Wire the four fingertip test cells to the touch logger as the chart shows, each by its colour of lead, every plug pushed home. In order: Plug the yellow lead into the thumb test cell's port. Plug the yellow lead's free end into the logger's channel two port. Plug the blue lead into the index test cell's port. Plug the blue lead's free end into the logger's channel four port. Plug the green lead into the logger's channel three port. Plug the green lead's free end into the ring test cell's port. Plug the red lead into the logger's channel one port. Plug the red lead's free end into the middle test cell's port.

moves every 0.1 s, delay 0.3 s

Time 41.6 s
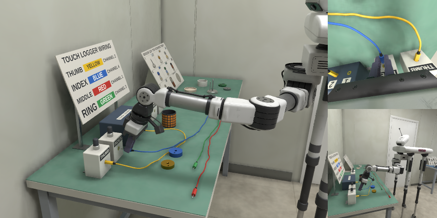C520 R467626498466593511469500405012e575580469

R492500502
R492500503
R491500503
R491500503
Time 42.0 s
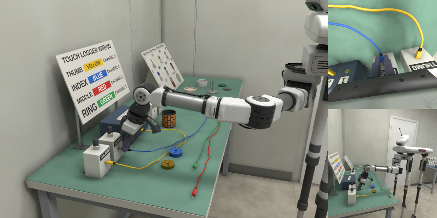C520 R464626499466593511469500405012e572580472

R489500503
hold
R493501502
hold
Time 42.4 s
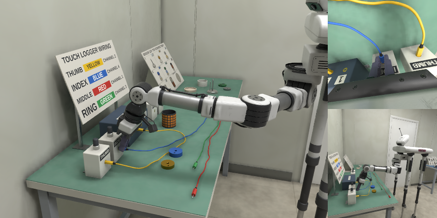C520 R462626500467594511469500405012e570580474

hold
R498501501
R503501500
R504500499
hold
R503500500
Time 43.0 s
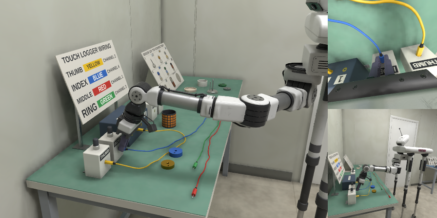C520 R462626500466593511470500405012e571581473

hold
R503500500500500499515
R503500500500500499513
hold
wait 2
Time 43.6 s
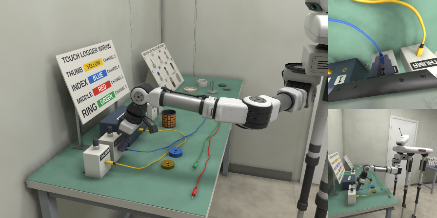C520 R462626500464593511470499405012e571581472

hold
hold
hold
R505488499500501500500e504491497
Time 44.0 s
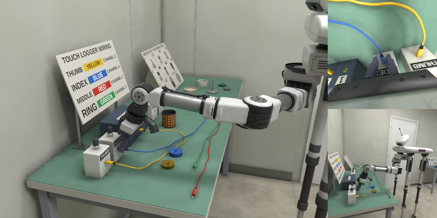C520 R463626500465593511470500405025e572581472

R511476499500503500500e508485494
R519467506500508500500e513483491
R526465516500514499500
R531473527500516499500
R533483536500516500500
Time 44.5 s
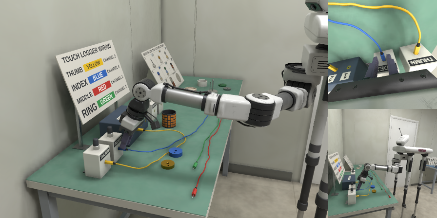C520 R467619500466593512466499406025e575576470

R533493542500517499500e510498493
R533499545501517499500e507499495
R533501546501517499500
R533501545500516499500
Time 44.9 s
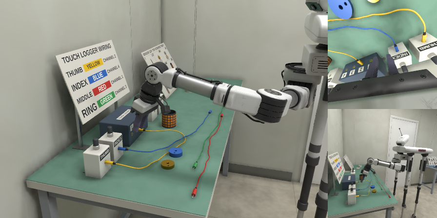C520 R480609512469593519445499416025e580573466

R532501545500516499500e498502501
R532500546500517499500e497500502
R532500546500517499500e494501504
R532500545500516499500e491503506
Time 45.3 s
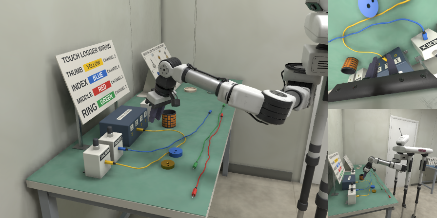C520 R497609534477594526425499434025e581574465

R533500544501516499500e491500507
R533500544501517500500
R532500544500517500500
R532500544500516499500e483498515
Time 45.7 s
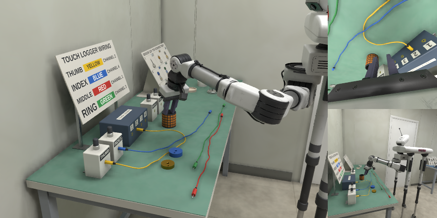C520 R509609551483594530412500452025e578574467

R532500544500516499500e482496517
R533500544500516500500e480498520
R533500544500516500500e479499522
R532500544500517500500e478498525
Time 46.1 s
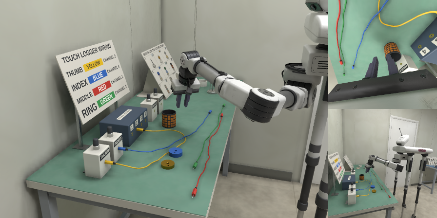C520 R526609572493594533402500479025e571573474

R532501544500517500500e477498529
R533502543500516499500e477500531
R532508542500516499500e478501532
R530515540500516500500e479504534
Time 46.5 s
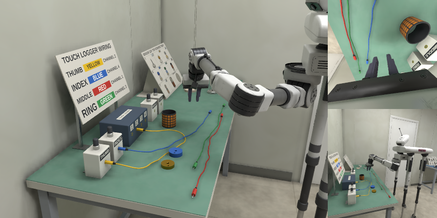C520 R539609589500594534400500500025e562572485

R526524533500515500500e483510528
R521529526500513500500
R514526517500509500500
R509520510501505500500
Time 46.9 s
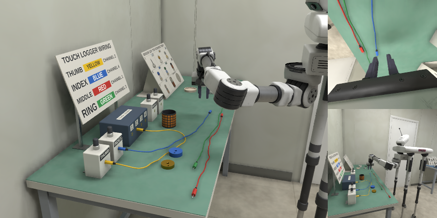C520 R553613606508594532403500525025e553574499

R504511504501502500500
hold
R500500500
hold
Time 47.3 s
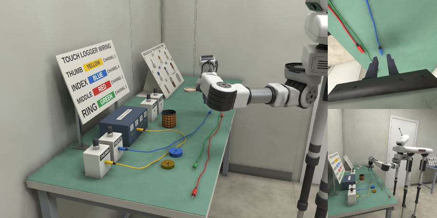C520 R558624613512594531407500536025e550579504

R500501500
R502507502
R503515503
R504521505e498506505
R504523506500499500500e498505504
R503518505e498506505
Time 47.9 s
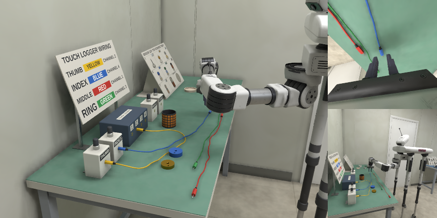C520 R559627613512594531407500536025e550581505

R501511504
R500506502
R500504501
hold
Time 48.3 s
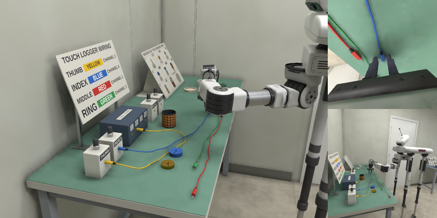C520 R560635615512594531406500535025e549583506

hold
R500501500500500500475
hold
hold
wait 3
